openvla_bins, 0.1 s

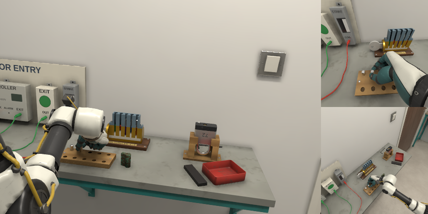R -261 130 896, -59 64 49, 46 -23 86, 1, tips 15 35 124, 16 58 125, 7 44 74, -10 40 66, -22 39 59. Base. Camera 441, 7 -95 -29

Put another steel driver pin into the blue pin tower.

128 126 128 128 128 128 0 128 129 128 128 127 127 128 128 128 128 128 128 128 128 128 128 128 128
